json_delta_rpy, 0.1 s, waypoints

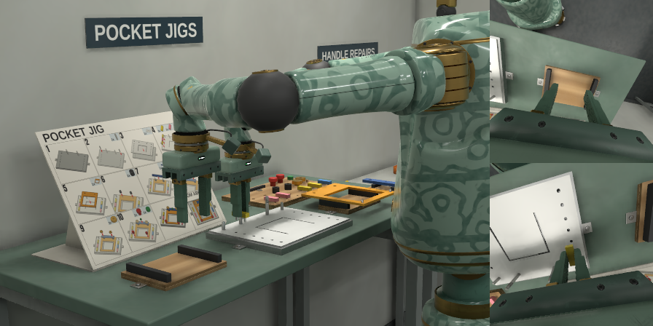R 479 18 70, -1 0 -100, 36 93 -1, 13. L 487 264 126, 0 0 -100, 35 94 0, 50. Base. Camera -39 1518 479, 31 -93 -19, -95 -32 -2

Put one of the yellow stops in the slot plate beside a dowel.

{"right": {"position": {"x": 0.8, "y": 2.5, "z": -16.6}, "rotation": {"roll": 0.1, "pitch": -0.3, "yaw": 0.0}, "grip": 0.09}, "left": {"position": {"x": -0.1, "y": -0.5, "z": 0.2}, "rotation": {"roll": -0.3, "pitch": -0.1, "yaw": 0.0}}, "base": {"forward": 0.5, "left": -1.2, "turn_left": 0.0}}
